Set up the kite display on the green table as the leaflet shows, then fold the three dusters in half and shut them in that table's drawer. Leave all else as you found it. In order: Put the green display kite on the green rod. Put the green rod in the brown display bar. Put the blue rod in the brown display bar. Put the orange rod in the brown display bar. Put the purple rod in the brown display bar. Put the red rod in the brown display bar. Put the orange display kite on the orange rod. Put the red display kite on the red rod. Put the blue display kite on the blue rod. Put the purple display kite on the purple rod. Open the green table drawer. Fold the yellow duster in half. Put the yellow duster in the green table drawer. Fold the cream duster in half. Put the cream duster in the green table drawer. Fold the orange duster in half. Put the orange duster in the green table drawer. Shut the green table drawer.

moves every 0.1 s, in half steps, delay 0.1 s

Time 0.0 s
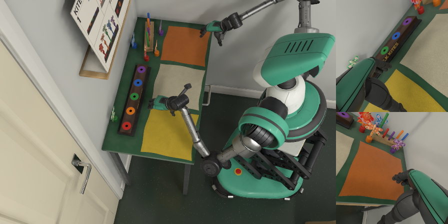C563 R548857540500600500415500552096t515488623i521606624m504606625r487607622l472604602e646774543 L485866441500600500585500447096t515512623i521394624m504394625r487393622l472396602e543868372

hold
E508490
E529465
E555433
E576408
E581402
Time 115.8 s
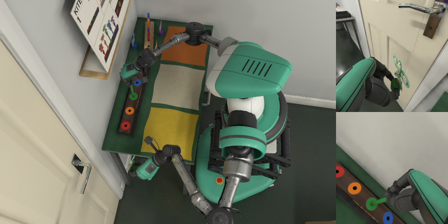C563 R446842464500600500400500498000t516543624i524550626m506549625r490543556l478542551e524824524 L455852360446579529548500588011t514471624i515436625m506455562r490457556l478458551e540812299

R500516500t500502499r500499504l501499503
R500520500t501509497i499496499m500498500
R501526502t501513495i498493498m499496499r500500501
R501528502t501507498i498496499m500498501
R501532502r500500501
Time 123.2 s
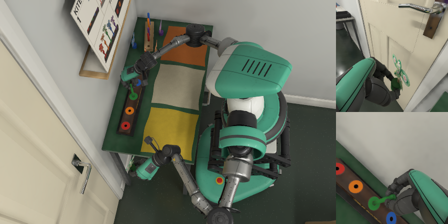C563 R445848464501600501400501498005t516535625i523553624m506555625r490541560l479540554e525827524 L455852360446579529548500588011t516471624i515436625m506455562r490457556l478458551e540812299

R500496500
R500496500t499505498i500499500m500496498
Lt500488497
hold
hold
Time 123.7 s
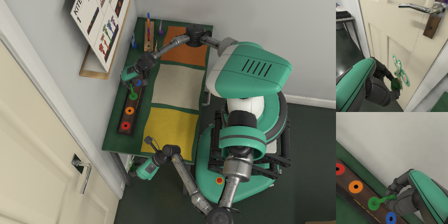C563 R445848463501600500400501498005t516534624i523553625m506555625r490541560l479540554e524826524 L455852360446579529548500588011t515471624i515436625m506455562r490457556l478458551e540812299

R500502500
R500504500
R499506503
R499504503
hold
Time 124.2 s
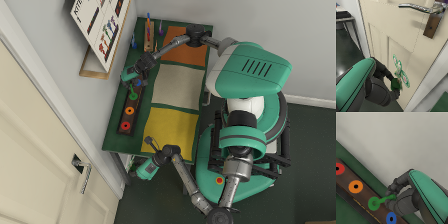C563 R445849464501600500400501498005t515534624i523553625m506555625r490541560l479540554e525827524 L455852360446579529548500588011t515471624i515436625m506455562r490457556l478458551e540812299

hold
R502502499t499504499i500500501m500497499
R503502498t500501500i500500501m500499500
Rt500499500i500500499m500501500
Rt500499500i500501499m500501500
Rt500498500i500502500m500502500
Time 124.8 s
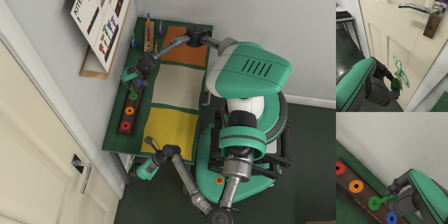C563 R446849463501600500400501498007t516533624i523553625m507555625r490541560l479540554e525827524 L455852360446579529548500588011t515471624i515436625m506455562r490457556l478458551e540812299

Rt500498500i500503500m500503500
Rt500495500i500508500m500508500r500500501l500500501
Rt500490500i500514500m500513500r500500502l500500502
Rt500492500
Rt500496500r500500502l500500502
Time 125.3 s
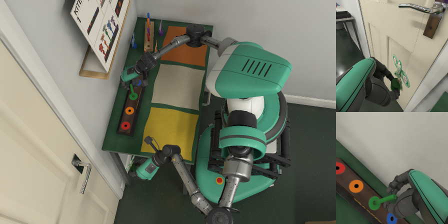C563 R446849463501600500400501498025t515526624i524565625m507566625r490541562l479540556e525827524 L455852360446579529548500588011t515471624i515436625m506455562r490457556l478458551e540812299

Ri500503500r500500502
R502496499l500500502
R503484501r499500502
R501468502
R500450504r500500502l500499501
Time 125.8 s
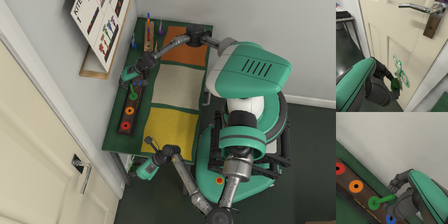C563 R446847464501600500400501498032t515524624i524570625m507570625r490541564l478540558e525827524 L455852360446579529548500588011t515471624i515436625m506455562r490457556l478458551e540812299

R504442514
R507456538498506501500r500499501e513478520
R512476561499510503500l501499501
R513490572500510500500
R513496574500508500500
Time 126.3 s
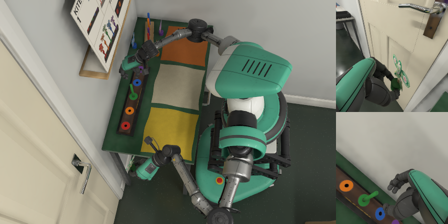C563 R447837473499600500400499502032t515524624i524570625m507570625r490540566l479539560e527822527 L455852360446579530548500588011t515471624i515436625m506455562r490457556l478458551e540812299

R510498574500508500500
R510500574502508499500
R510502574502508499500
R510502574503508501500
R512502573503508501500e541490529
